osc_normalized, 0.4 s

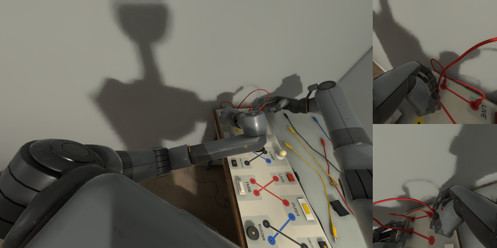R 715 -78 902, -46 77 -44, 88 31 -37, 0, tips 17 39 107, 25 60 109, 6 45 64, -14 43 57. L 630 36 869, 59 -14 -80, -13 -99 8, 4, tips 17 -30 108, 25 -57 109, 6 -45 63, -14 -42 56. Base. Head 28 52. Camera 132 14 1392, 53 30 -79, 47 -88 -2

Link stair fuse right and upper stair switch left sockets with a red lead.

[0.006, -0.009, -0.002, 0.000, 0.000, 0.000, 1.00, 0.000, 0.000, 0.000, 0.000, 0.000, 0.000, 0.000, 0.000, 0.000, 0.000, 0.000, 0.000, 0.005, -0.011, 0.067, 0.110, 0.362, 0.002, 0.89, 0.002, -0.012, 0.000, 0.004, -0.013, 0.000, 0.000, 0.009, 0.061, 0.001, 0.011, 0.050, 0.000, 0.000, 0.000, 0.000, 0.000]
